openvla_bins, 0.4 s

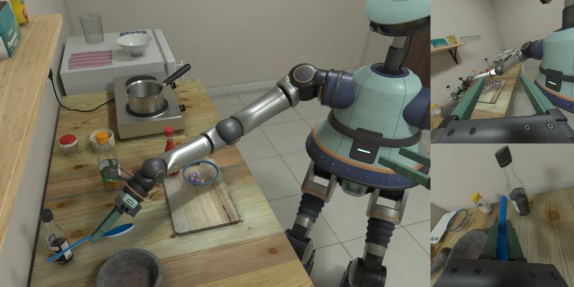R -312 243 891, -63 75 -21, -36 -4 93, 15. L 382 28 726, -61 -40 68, 78 -19 59, 80. Camera 808, -1 -81 -59

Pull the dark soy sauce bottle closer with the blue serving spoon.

128 138 136 128 130 130 31 128 128 128 128 128 128 255
